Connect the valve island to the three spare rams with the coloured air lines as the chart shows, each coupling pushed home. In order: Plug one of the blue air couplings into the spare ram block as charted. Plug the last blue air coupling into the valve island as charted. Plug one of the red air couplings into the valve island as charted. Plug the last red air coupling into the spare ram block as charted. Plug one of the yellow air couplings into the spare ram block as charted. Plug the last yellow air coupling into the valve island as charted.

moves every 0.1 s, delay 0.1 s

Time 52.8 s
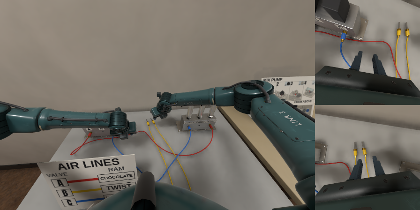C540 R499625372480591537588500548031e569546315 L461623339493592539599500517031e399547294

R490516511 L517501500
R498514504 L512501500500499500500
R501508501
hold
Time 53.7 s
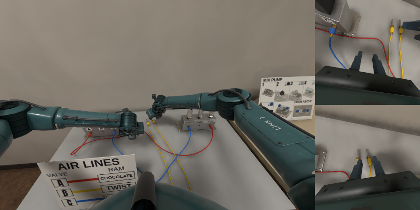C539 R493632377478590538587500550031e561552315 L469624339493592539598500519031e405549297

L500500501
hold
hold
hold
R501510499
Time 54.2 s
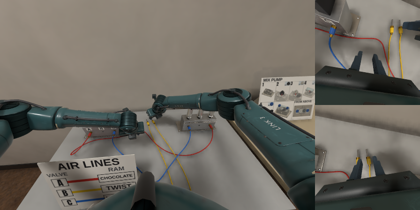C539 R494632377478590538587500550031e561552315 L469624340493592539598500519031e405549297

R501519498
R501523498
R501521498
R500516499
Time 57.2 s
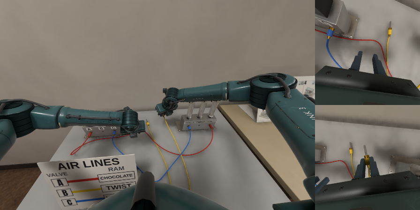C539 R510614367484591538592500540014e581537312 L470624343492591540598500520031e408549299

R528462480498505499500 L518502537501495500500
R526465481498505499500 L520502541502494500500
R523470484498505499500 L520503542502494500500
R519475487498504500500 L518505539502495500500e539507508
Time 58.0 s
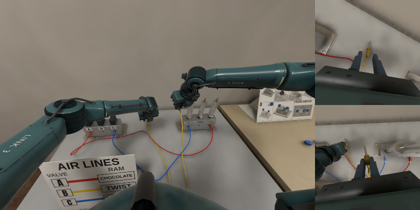C539 R529589353489592537596500528014e601524300 L485629373485590541594500534031e438556305

L499509501
L500503500
hold
hold
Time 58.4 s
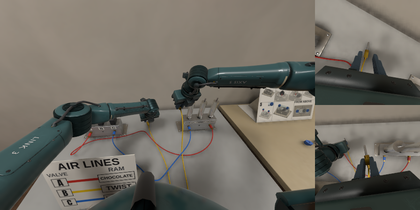C539 R529589353489592536596500528014e601524300 L485632373485590541594500534031e438558305

L499509501
L499518502
L500523501
L500520501
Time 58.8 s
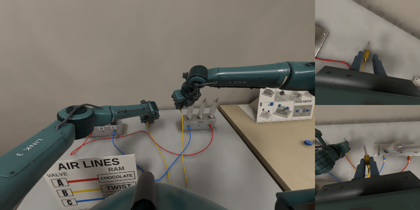C540 R529589353489592536596500528014e601524300 L485638373485590541594500534031e441561304

L499515501
L500509501
L500505500
hold
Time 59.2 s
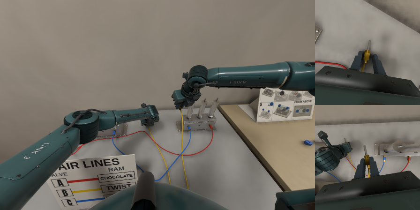C539 R529589353489592537596500528014e601524300 L484643374485590542594500534031e442564304

hold
L500501500500500500469
hold
hold
hold
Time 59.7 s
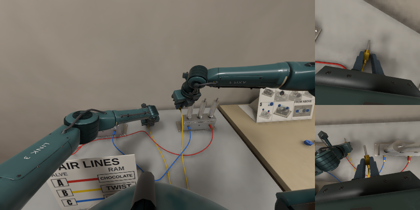C539 R529589353489592536596500528014e600524300 L485643374485590542594500534015e442564303

hold
hold
hold
hold
R504502498500501500500 L496492495
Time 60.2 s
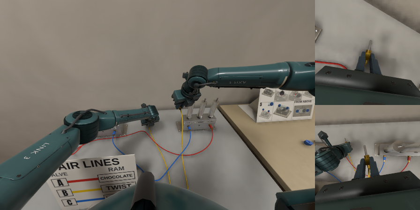C539 R529589353489592536596500528014e600524300 L484643374485590542594500534013e442564304

R508506495500502500500 L493482489
R512509492500503500500 L491471484500501500500e471477504
R516512490501504500500 L488467478500503500500
R522515488501504500500 L480466471499504500500
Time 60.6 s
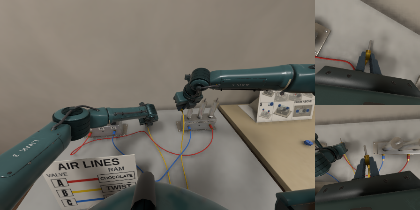C540 R532591351490592537597500526014e603525299 L482636370486590542594500533013e435559304

R525518486501504500500 L474469465499504500500
R527520486501504500500e520508483 L469473462499505500500
R528521487501504500500 L465478460499506500500
R528521488501504500500 L461484460499506500500e449482476
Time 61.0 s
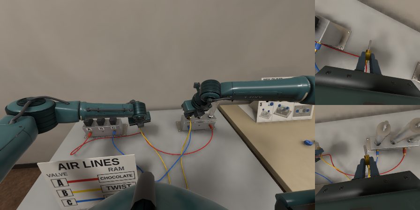C540 R543599345492592540598500520014e613529290 L470621354489590543597500525013e409548299

R528523489501504500500 L458488462500506500500
R527523491502504500500 L454492467499506500500
R526523493501504500500 L451496472499505500500
R523522495501503500500 L448502478499505500500e458493457
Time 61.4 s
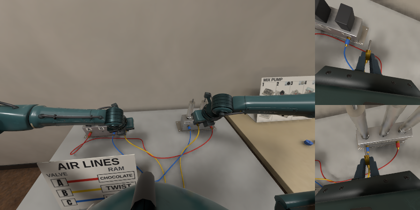C539 R555609341494591542599500513014e620535282 L452616339493590544599499517013e388543285

R521523497501503500500 L447507482500505501500
R519525499501503500500 L449512487500505501500
R517528501501503500500 L454517490500504500500
R512529505 L467521497500503500500
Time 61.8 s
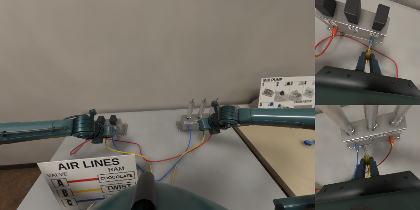C539 R563619340496590543600500509014e623540279 L430620332496590544600500510013e374543267

R507529507500501500500 L480525503
R502525507 L490524506
R500518506 L497518505
R499509503e496501506 L500509502
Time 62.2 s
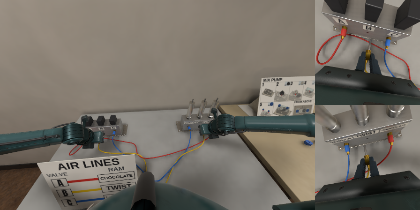C540 R566630342497590543600500507014e621543281 L422629333497590544600500508013e373546265

Re498499503
Le500497501
hold
R500500500 L500499501500501500500
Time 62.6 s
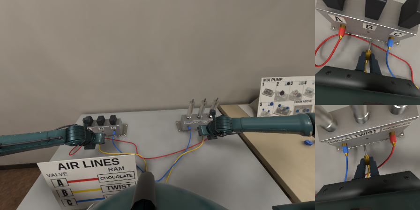C539 R566632343497590544600500507014e620543283 L422631334496589544600500508013e374547266

hold
hold
hold
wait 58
L504500500
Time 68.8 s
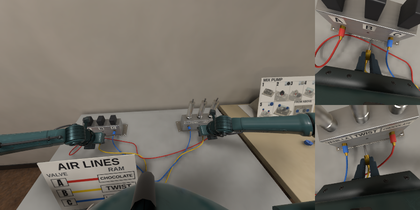C539 R566632343497590544600500507014e620543283 L422631334497589545600500507013e374546266

L507500500499499500500
L506500500
hold
L500500500
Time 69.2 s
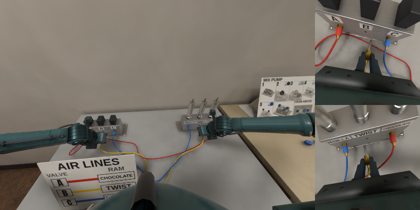C540 R566632343497590544600500507014e620543283 L424631334496590544600500508013e375546268

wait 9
R501500501 L499500500
R502499502 L497500501
R503499503 L495499502
R503499503501500500500 L495499502
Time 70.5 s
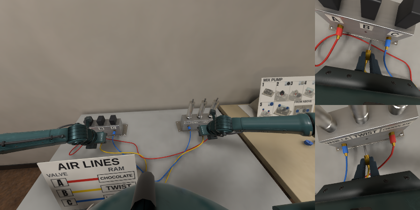C540 R566632343497590543600500507014e620543283 L423631334496590544600500508013e375546267

R503499503 L495499502
R503499503 L495499503
R504499504 L495499503
R503500504 L495499502500501500500
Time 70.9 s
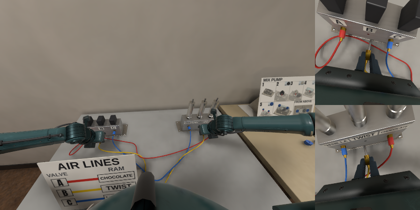C539 R567632344497590544600500507014e620543282 L421631335496590544600500508013e374546267

R502500503 L496500502
R501501503 L496501503
R500501504 L497501504
R500502505 L498501504
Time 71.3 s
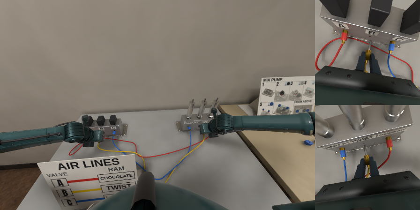C539 R569632346497590544600500507014e620543283 L419631336497590544600500507013e374546266

R500501505 L499502505
R500501504 L499502505
R500500504 L499501505
R500500504 L499500505
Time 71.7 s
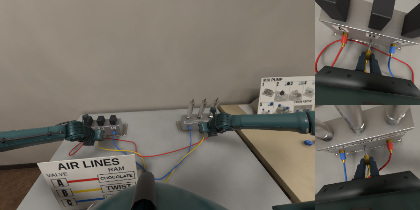C540 R568632348497590544600500507014e619543284 L419632338497590544600500507013e375546268

R500500505 L499500505
R500500505 L500500505
L500500504
R500500502
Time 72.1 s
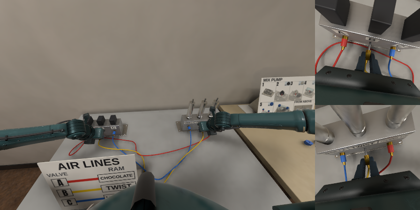C539 R568632350497590544600500507014e619543285 L419631340497590544600500507013e375546268

R500500501
hold
hold
R500500503 L500500503
R499500508 L500500507
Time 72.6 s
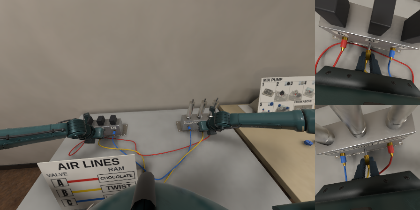C539 R568632350497590544600500507014e618543285 L418631341497590544600500508013e375546269

R499500512 L500500511
R499500514 L499500514
R499500514 L499500514e504497507
R499500516 L499500515e505498508
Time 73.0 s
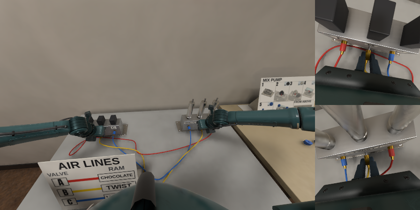C539 R568632354497590543600500507014e617543289 L418632345497590543600500508013e377546272

R499500518 L499500517e505498508
R499500516 L499500516
R499500513 L499500512
hold
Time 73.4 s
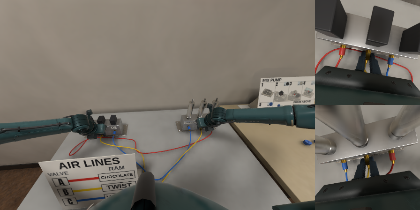C539 R568633356497591542600500507014e615543291 L418632348497591542600500508013e378546275

hold
R499500508 L500500507
R500500503 L500500503
R500500500 L500500500
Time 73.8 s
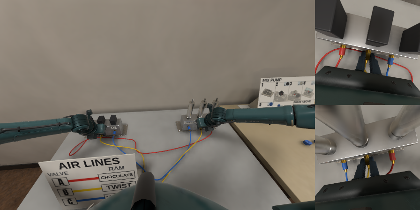C539 R568632355497590543600500507014e616543289 L418632346497590543600500508013e378545273

R500500498 L500500498
hold
hold
R500500498501500500517 L500500498500500500517
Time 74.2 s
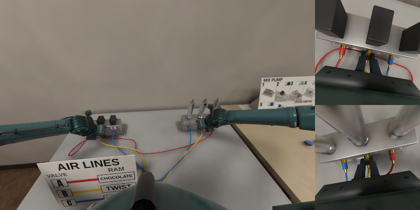C540 R568632355497590544600500507014e616543288 L418632346497590544600500508013e377546272

hold
hold
hold
R500499500 L500498500
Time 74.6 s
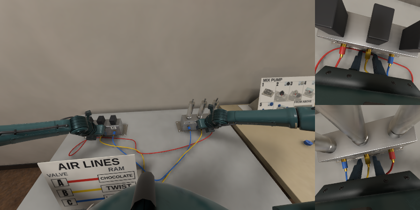C539 R568632354497589545600500507031e617543287 L418632345497590544600500508030e377546272

R501490496 L501489496
R502478490 L501478491
R505469483 L497467486
R511466478e519486472 L493461484e492492487
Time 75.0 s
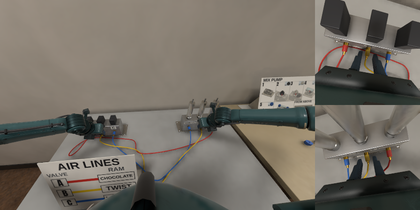C540 R568626351497589545600500507031e619541285 L418625343497590544600500507030e376544269

R520470471e524494458 L484458483e485484468
R528477466e526505447 L476459482
R530482466499500500500 L474464484
R526486472 L478471487
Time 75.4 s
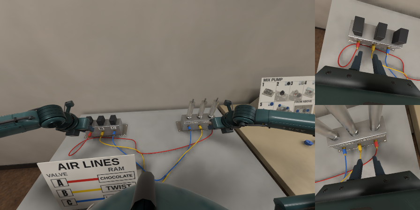C539 R577614339497589545600500507031e628539268 L411608335497590544600500507030e369538256

R519490480 L483479491
R513493486 L488485494
R507496493 L494492497
R502499498
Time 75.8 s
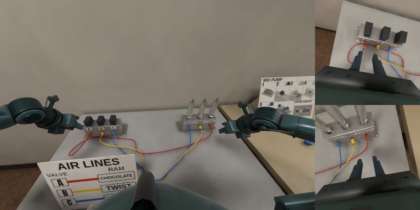C539 R585610331496589545600500508031e633542251 L404599332497590544600500507030e366537245

hold
hold
L500500500
hold
